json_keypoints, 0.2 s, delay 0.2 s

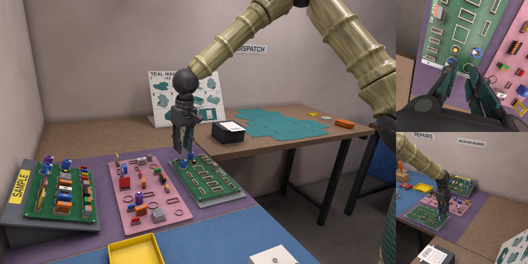R 677 -437 73, 0 0 -100, 88 48 0, 26. Base. Camera 651 370 448, -3 -93 -37, -100 1 6
{"arm": {"points": [676.9, -436.3, 193.1, 657.1, -447.7, 73.1, 697.5, -425.9, 73.2]}, "base": [0.0, 0.0, 0.000]}

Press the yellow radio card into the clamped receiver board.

{"arm": {"points": [775.3, -420.4, 195.7, 755.6, -430.4, 75.6, 796.6, -409.8, 75.9]}, "base": [-0.1, 0.0, 0.000]}
